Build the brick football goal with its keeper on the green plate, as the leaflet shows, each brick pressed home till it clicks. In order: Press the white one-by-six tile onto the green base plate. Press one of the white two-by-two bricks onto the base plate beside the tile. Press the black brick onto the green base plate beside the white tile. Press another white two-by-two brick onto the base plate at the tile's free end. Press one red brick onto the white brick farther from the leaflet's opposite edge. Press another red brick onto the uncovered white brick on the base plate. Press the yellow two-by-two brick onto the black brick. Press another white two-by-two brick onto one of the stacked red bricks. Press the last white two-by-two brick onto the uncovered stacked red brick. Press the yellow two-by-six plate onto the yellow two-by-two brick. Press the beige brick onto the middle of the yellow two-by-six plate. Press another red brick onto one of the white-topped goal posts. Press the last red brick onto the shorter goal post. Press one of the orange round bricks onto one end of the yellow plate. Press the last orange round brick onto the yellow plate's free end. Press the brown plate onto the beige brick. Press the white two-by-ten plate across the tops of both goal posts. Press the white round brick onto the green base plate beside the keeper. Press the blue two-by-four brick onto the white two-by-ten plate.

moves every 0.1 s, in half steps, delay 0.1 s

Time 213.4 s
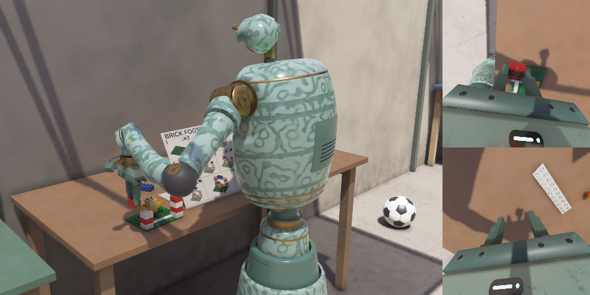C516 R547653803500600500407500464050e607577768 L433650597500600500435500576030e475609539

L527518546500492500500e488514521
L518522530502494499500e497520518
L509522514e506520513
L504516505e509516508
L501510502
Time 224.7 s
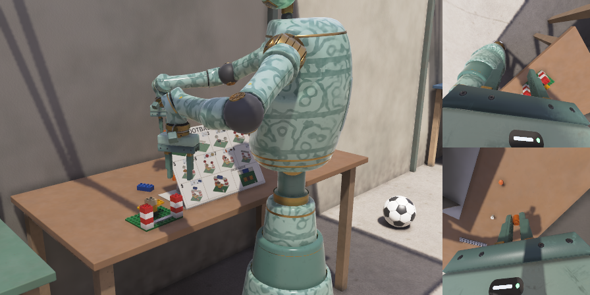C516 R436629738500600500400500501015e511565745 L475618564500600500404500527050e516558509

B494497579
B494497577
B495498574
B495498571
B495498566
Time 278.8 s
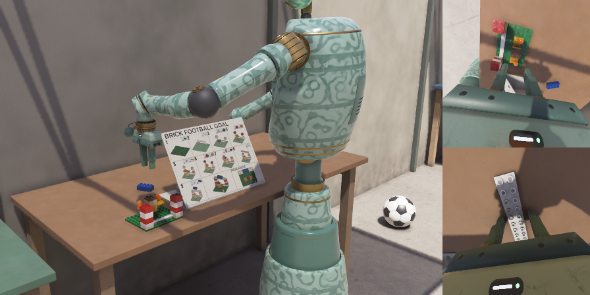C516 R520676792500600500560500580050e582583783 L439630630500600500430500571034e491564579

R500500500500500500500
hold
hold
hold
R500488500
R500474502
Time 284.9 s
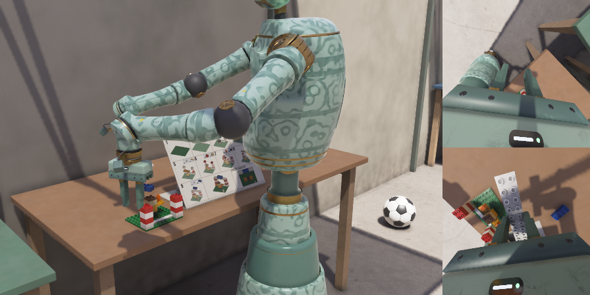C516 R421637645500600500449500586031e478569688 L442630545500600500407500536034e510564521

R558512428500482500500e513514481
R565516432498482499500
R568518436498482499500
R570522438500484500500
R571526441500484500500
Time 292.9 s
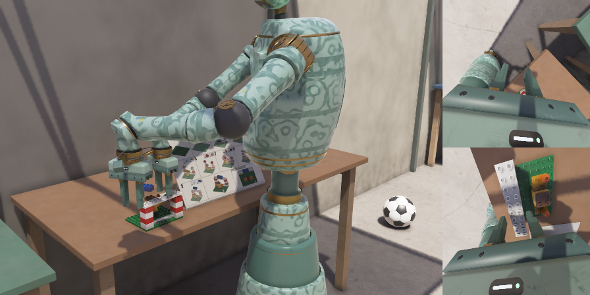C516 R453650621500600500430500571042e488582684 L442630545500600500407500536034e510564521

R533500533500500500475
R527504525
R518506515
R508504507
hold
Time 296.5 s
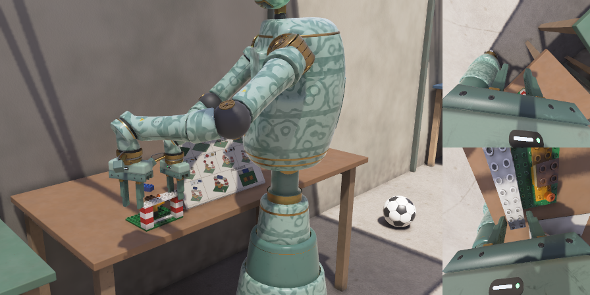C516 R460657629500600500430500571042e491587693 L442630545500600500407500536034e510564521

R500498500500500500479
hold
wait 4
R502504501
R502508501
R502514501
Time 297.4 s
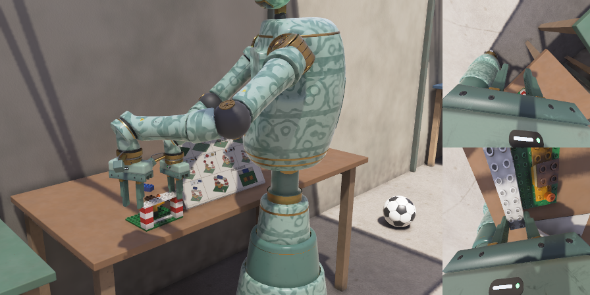C516 R460657629500600500430500571031e491587692 L442630545500600500407500536034e510564521

R501518503
R503522503
R503526503
hold
hold
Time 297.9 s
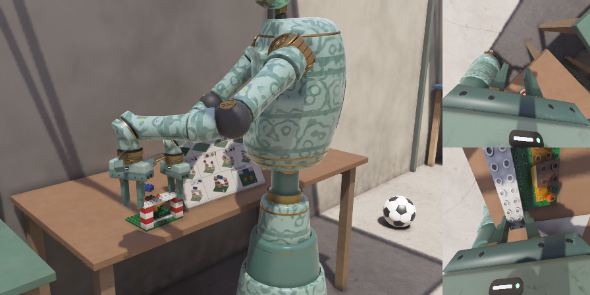C516 R460658629499600500430500571031e491588692 L442630545500600500407500536034e510564521

hold
R503522503
hold
hold
R502508501
R502500501
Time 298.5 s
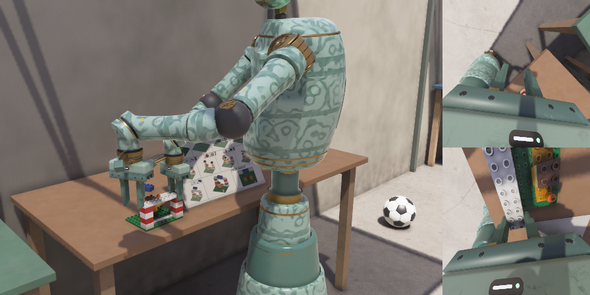C516 R460658629499600500430500571031e492588692 L442630545500600500407500536034e510564521

R502498501
R502496501501500498510
R502498501501500498509
R500496500
R500486500500500500500
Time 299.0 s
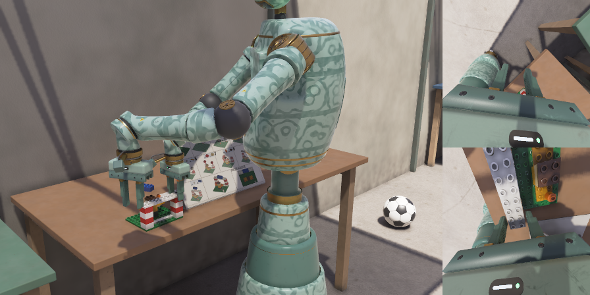C516 R461658629500600500430500571040e491588692 L442630545500600500407500536034e510564521

R500476500
R500470500
R502470501
R502482501
R500494500
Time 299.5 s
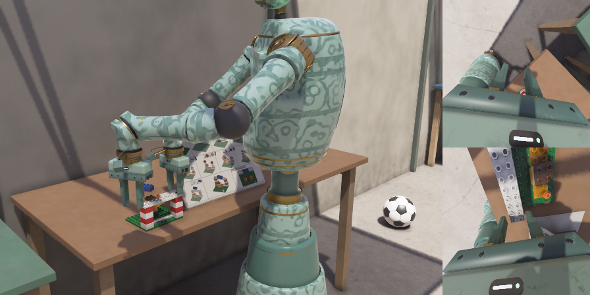C516 R461651629500600500430500571040e490586694 L442630545500600500407500536034e510564521

hold
hold
R502500501500500500460
hold
hold
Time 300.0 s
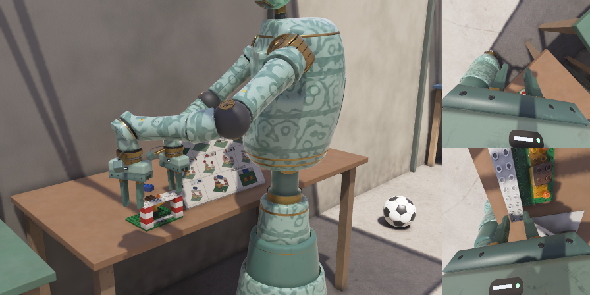C516 R460651629500600500430500571014e490586694 L442630545500600500407500536034e510564521

hold
R500500500
R500504500
R500508500
R502512501
R502512501
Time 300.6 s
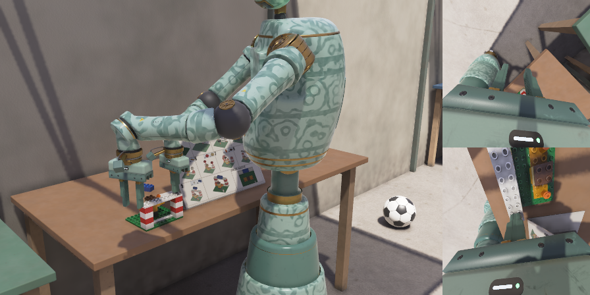C516 R460653629500600500430500571000e490587694 L442630545500600500407500536034e510564521

R504514501
R503518503
R503520503
hold
hold
R502508501
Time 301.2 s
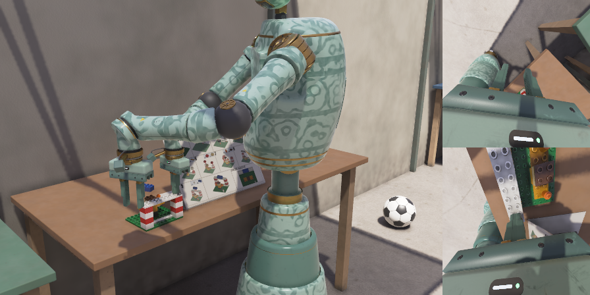C516 R460653629499600500430500571000e490587694 L442630545500600500407500536034e510564521

R502498501
R500490500
R497482497
R487482484
R471486468
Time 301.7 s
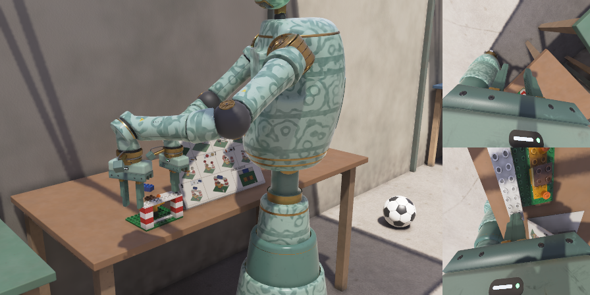C516 R459651628500600500430500571000e489585692 L442630545500600500407500536034e510564521

R451490452
R440494442
R452498450
R466498464
R472500473
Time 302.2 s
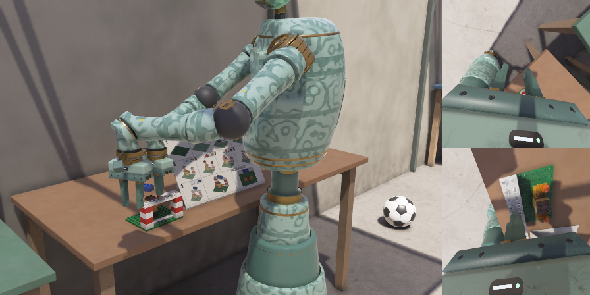C516 R447649616501600500430500571000e488578675 L442630545500600500407500536034e510564521

R482504474500498500500
R486504476e506448432
R484498486499500502500e502454454
R481492499499504504500e499480485
Re500496500
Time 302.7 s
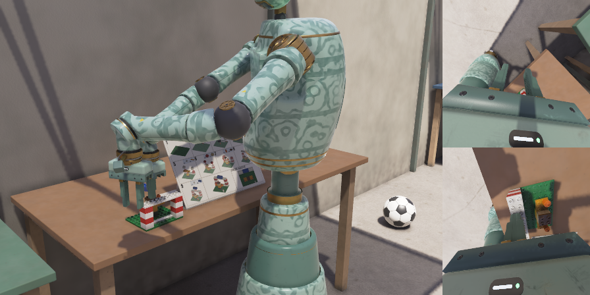C516 R442649610500600500430500571000e489567658 L442630545500600500407500536034e510564521

hold
hold
hold
R499484504500498500500
R494466511
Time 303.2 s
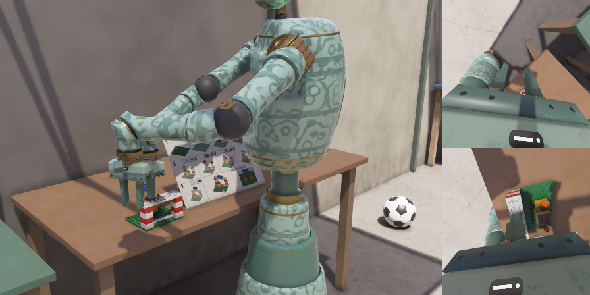C516 R442649610500600500430500571000e489567658 L442630545500600500407500536034e510564521

R484454526500498500500
R475446540500496500534
R466446558500492500500
R458452574500490500500
R454460583500488500500
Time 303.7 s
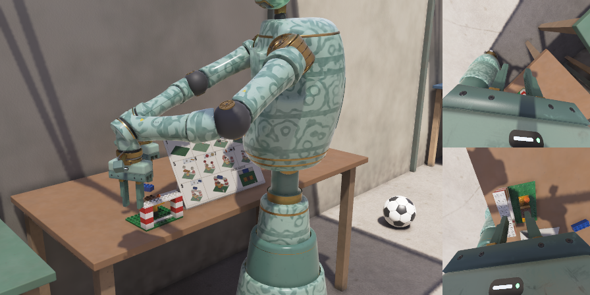C516 R435636621499600500426499568034e479564675 L442630545500600500407500536034e510564521

R455468588501488498500
R456476590501488498500
R460480592500488500500
R466484594500488500500
R470488598500486500500e496488569
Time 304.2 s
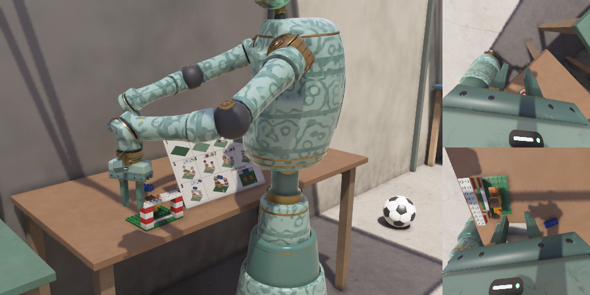C516 R423628646500600500419500559034e474561695 L442630545500600500407500536034e510564521

R475490597500486500500
R481492598500486500500
R487498600500486500500
R493500602500486500500 L501500503
R500502600500486500500 L500500513500502500500
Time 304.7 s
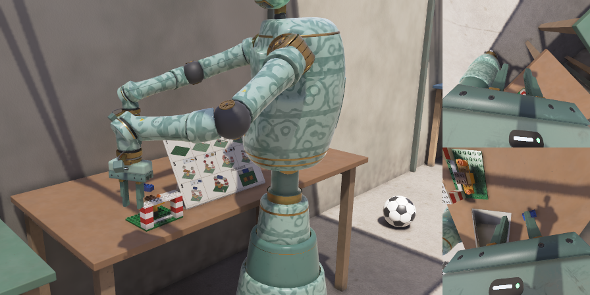C516 R417626676500600499411500546034e476559718 L442630545500600500407500536034e510564521

R507504598500486500500 L499502527500506500500
R515508597502484501500 L499504544500510500500
R522510597502484501500 L498504559500512500466
R529512596500486500500 L495502571500514500500
R534514593500486500500 L496502581500516500500
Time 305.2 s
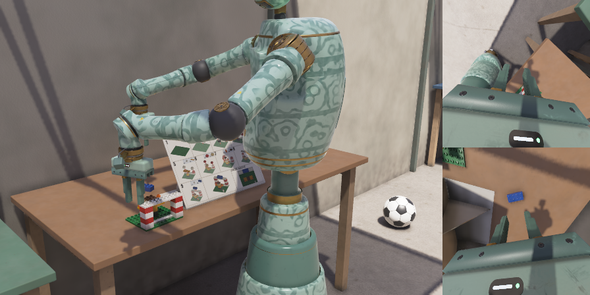C516 R421628700499600500406499534034e482560734 L441631556500600500410500543014e507566524

R542518590500486500500 L494504587500516500500
R547520586501486498500 L494508585500518500500
R553524583501486498500e551492559 L496510586500518500500
R556526580500486500500 L496512586500516500500
R561528578500488500500 L494514585500516500500
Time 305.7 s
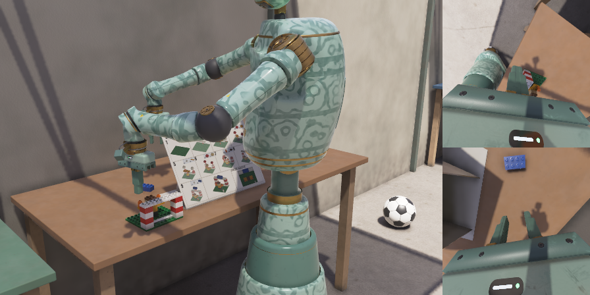C516 R435635727500600500402500519034e499559755 L439634582500600500419500558000e497571539

R564530575500488500500 L495518583500516500500
R566534569500488500500 L496526581499516502500
R568538565500488500500 L495532577499516502500
R571542562500490500500 L497538561502514501500
R572548560500490500500 L497542544502510501500
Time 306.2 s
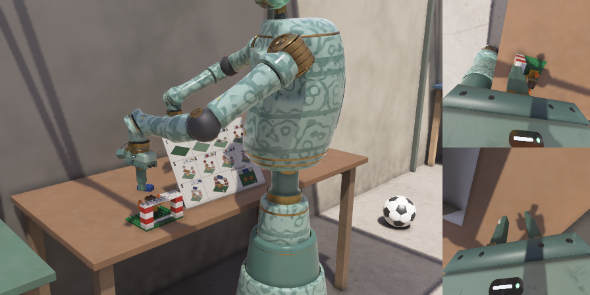C516 R452644744499600500400499509034e512557764 L438640602500600500428500569000e492575553

R568556553500490500500 L500538523
R562564546500492500500 L501530509
R549562535501494498500 L500520500
R532556522500496500500 L500512500
R517544511500498500500 L500506500
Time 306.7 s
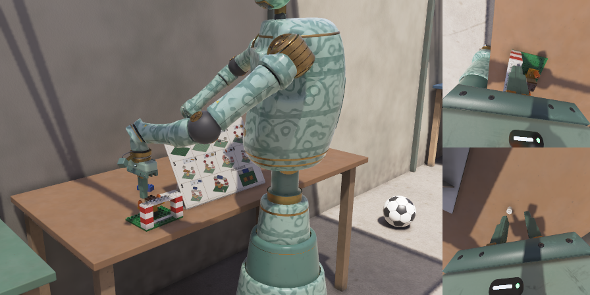C516 R468662757500600500400500501034e522560768 L438649607500600500430500571000e492579560

R507530505
R502516501
R503508499
hold
R500500500
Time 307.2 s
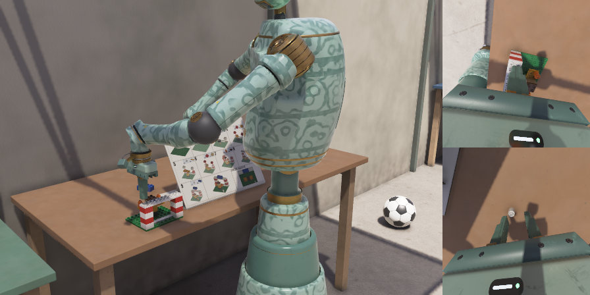C516 R469667758500600500400500500034e521562767 L438649607500600500430500571000e492579561

hold
hold
L504508500
L508516501
L506516502
L502512501
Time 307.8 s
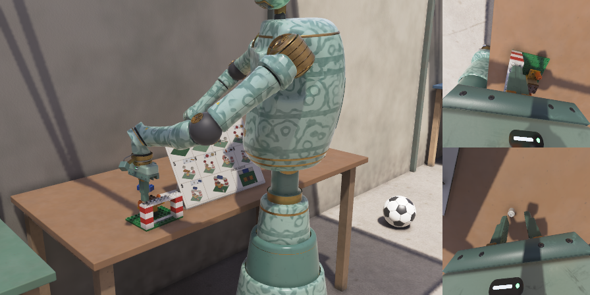C516 R469667758500600500400500500034e521562767 L439652607500600500430500571000e492579561

L502512501
L502512501
L503512499
L503516499
L503516499498500499500
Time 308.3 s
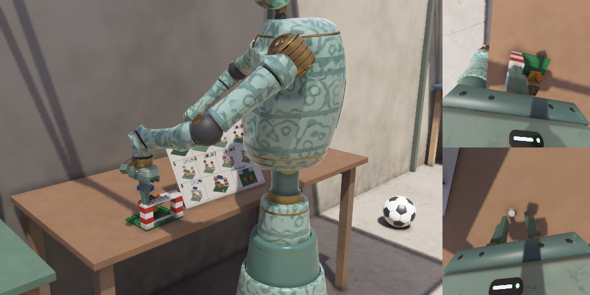C516 R469667758500600500400500500034e521562767 L439654607500600500430499571000e493580562

hold
hold
R510512497 L503508499
R518526496 L503498499
R514532497 L502490501
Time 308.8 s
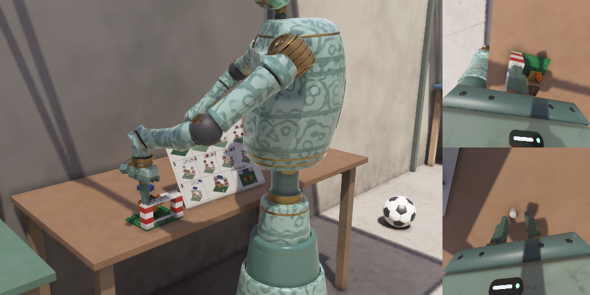C516 R471670757500600500400500501034e522564766 L439654607500600500430500571000e493580562

R505528498 L500480500
R503520499 L500472500
R500512500500500500474 L500464500500500500534
R500506500 L500450500
L500436500
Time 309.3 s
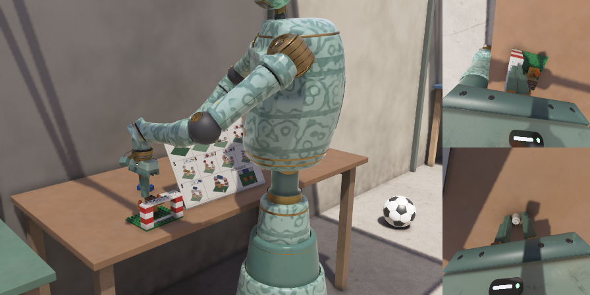C516 R472675757500600500400500500015e521567764 L439646607500600500430500571015e492579560

L500432500
L500438500
L500454500
L500470500
L500484500
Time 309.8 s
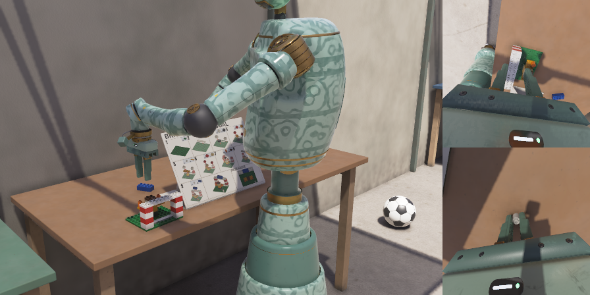C516 R472675757500600500400500500015e521567764 L439630607500600500430500571034e489572555

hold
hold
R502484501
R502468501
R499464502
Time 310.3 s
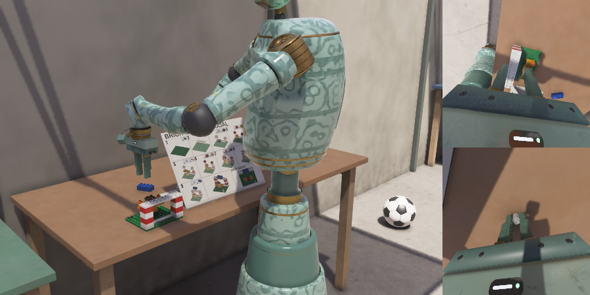C516 R472671757500600500400500500015e522565766 L439630607500600500430500571034e489571555

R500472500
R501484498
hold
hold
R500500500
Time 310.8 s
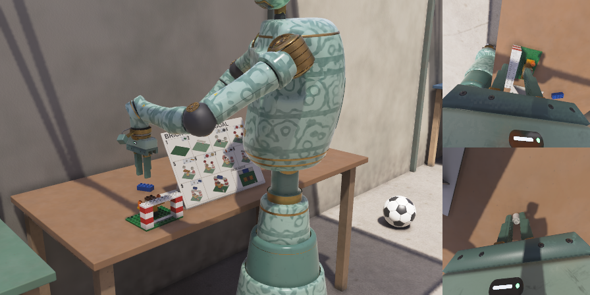C516 R472668757500600500400500500015e523562767 L439630607500600500430500571034e489571555

hold
B503502505
B509506514
B515510524
B519513531
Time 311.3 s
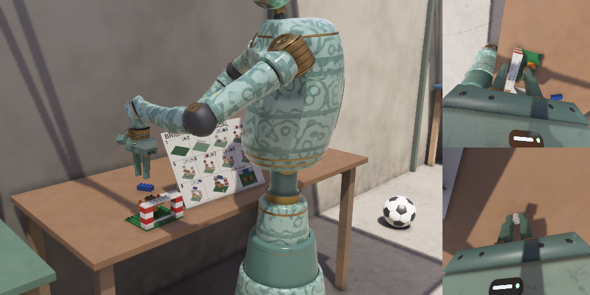C516 R464668751500600500400500496015e514562763 L437630600500600499427500568034e489571549

B522516536
B524517538
B523516537
B521514533
B517512527
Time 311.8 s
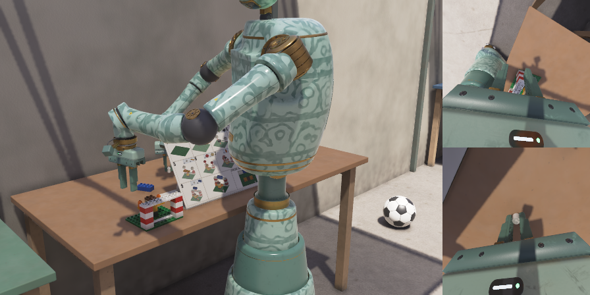C516 R438668727500600500402500483015e486562746 L431630574500600500418500558034e490571531

B512508519
B506504509
hold
hold
hold
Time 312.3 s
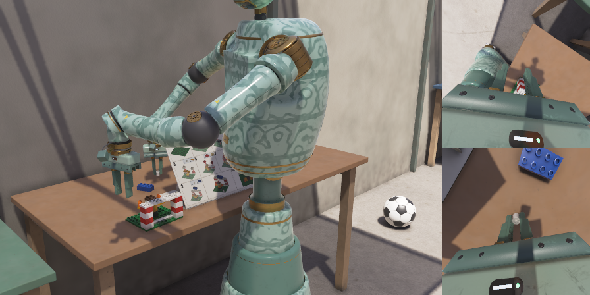C516 R432668720500600500402500479015e479562741 L431630567500600500416500555034e491571526

hold
R494486491500498500500
R486474484
R474470470500494500500
R462472452500490500500
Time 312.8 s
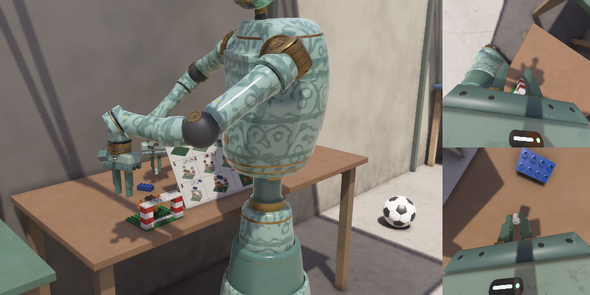C516 R430664718500600500402500478015e479561741 L431630567500600500416500555034e491571526

R451474436500488500500
R447478426500486500500
R450482419500486500500
R455484415500486500500
R461488412502484501500
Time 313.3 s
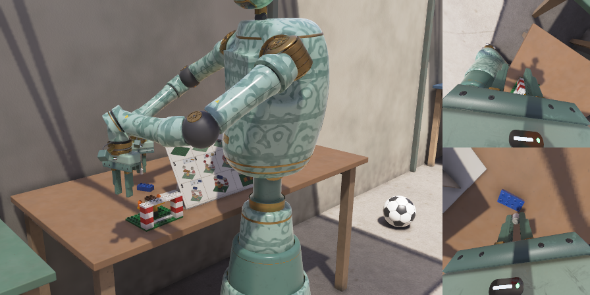C516 R415658696501600500406500465015e468566730 L431630567500600500416500555034e491571526

R468490409501484503500
R475492408499484502500
R482496406500484500500
R490498404500484500500
R497500404500482500500
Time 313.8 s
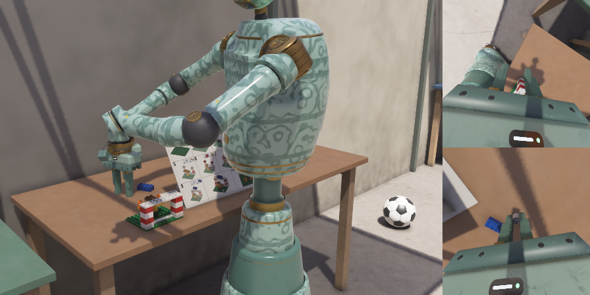C516 R409656673500600500412500452015e460571717 L431630567500600500416500555034e491571526

R506502404500482500500
R513506404500484500500e480510438
R519508406499486502500
R526510407499486502500
R533518410500484500500
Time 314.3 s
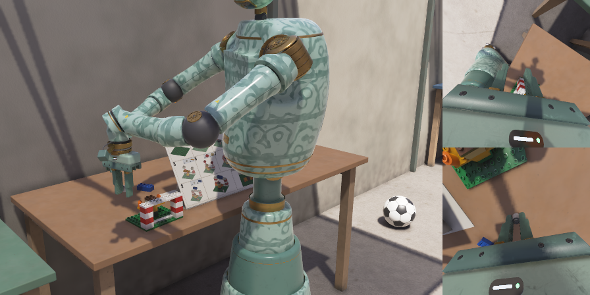C516 R411658647500600500421500439015e454575700 L431630567500600500416500555034e491571526

R537524412500486500500
R534528427500488500500
R530530445498490499500
R518530469
R509528486499498502500
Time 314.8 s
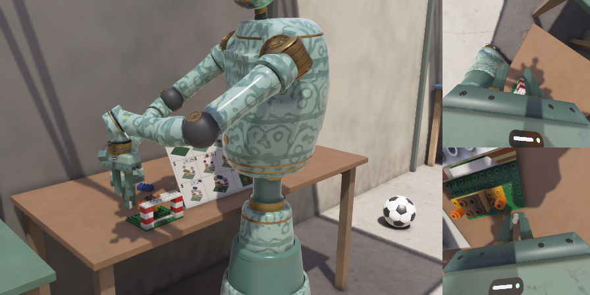C516 R420665627501600500429501430015e455580683 L431630567500600500416500555034e491571526

R503520495
R501512498
R500506500
hold
hold
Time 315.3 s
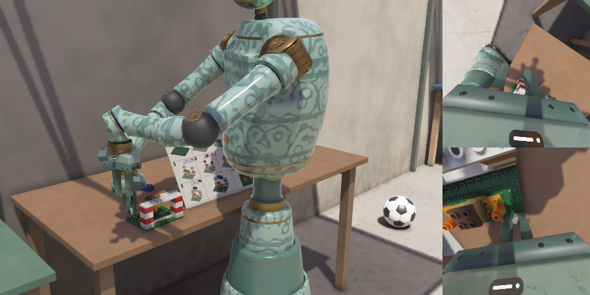C516 R420670626500600500429500430015e457583679 L431630567500600500416500555034e491571526

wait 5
R502502504
R506504506
R505506503
R502506501
R502508501
